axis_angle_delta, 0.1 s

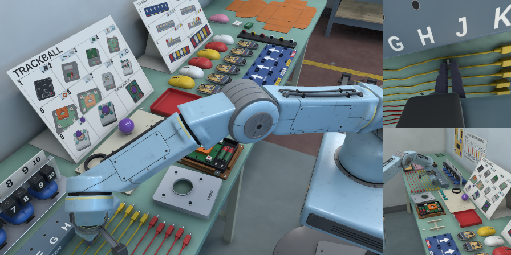R 598 501 15, 24 0 -97, -1 -100 0, 7. Camera 218 753 680, 34 -68 -65, -90 -44 0

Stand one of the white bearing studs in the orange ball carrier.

position: -0.3 -1.4 2.1; rotation: -0.14 0.98 0.16 3.2; gripper: 0.4
